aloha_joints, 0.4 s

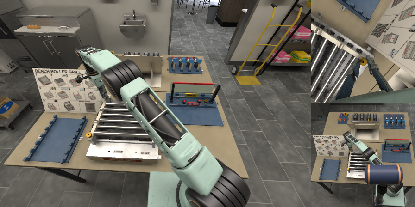R joints -47 63 -5 43 5 74 84, 513 483 152, 0 1 -100, 65 76 0, 25. Torso joints 441. Base. Head 3 50. Camera -3 140 716, 64 3 -76, 5 -100 0
[-0.815, 1.091, -0.087, 0.757, 0.085, 1.292, 1.460, 0.18, 0.441, 0.000, 0.000, 0.000, 0.052, 0.869]

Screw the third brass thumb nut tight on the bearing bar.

[-0.831, 1.086, -0.129, 0.772, 0.122, 1.288, 1.694, 0.11, 0.441, 0.000, 0.000, 0.000, 0.053, 0.869]
